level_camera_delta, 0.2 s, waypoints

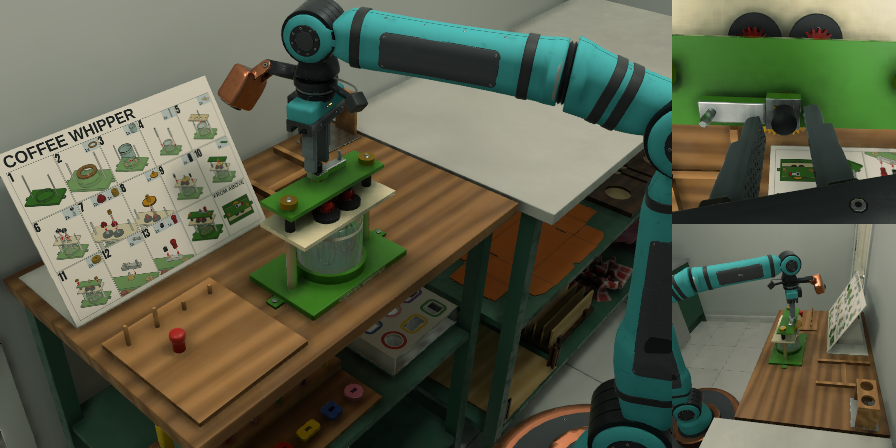R -31 633 1088, 0 100 0, -47 0 -88, 30. Base. Camera 847, 0 58 82, 100 0 0

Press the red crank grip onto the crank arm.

R487454486500500499512 B501500500
